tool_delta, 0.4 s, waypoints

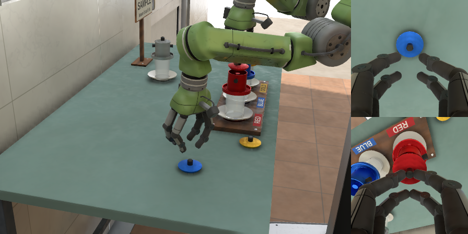R 174 361 1206, -9 99 7, -59 0 -81, 9, tips 18 -12 146, 18 13 145, -18 6 144, -18 -7 144. L 39 490 933, -6 99 10, -85 0 -53, 27, tips 18 22 146, 18 -21 146, -18 -21 146, -18 21 146. Base. Camera 557, 1 42 91, 100 -2 0

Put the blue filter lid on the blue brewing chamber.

R500500505500500500491t500506498i500491497m500497499r500503499 L501500512500500500501t500500500i500499500m500500500r500499500 B500500500
